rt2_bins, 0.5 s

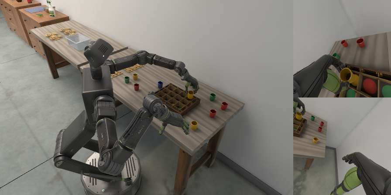R 349 -431 292, 0 0 -100, 100 0 0, 96, tips 15 -12 123, 21 106 124, 4 106 125, -13 107 122, -28 104 102. L 669 64 114, 0 -1 -100, -97 26 0, 35, tips 15 -19 125, 24 -71 126, 6 -67 124, -10 -42 58, -21 -41 52. Base. Camera 88 -1054 1012, 17 77 -62, 98 -22 0

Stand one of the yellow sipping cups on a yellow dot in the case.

0 128 128 128 128 128 128 0 128 128 128 128 128 128 128 128 128 128 128 128 128 128 128 129 131 101 129 126 130 200 128 128 128 128 128 128 128 128 128 128 128 128 128 128 128 128 128 128
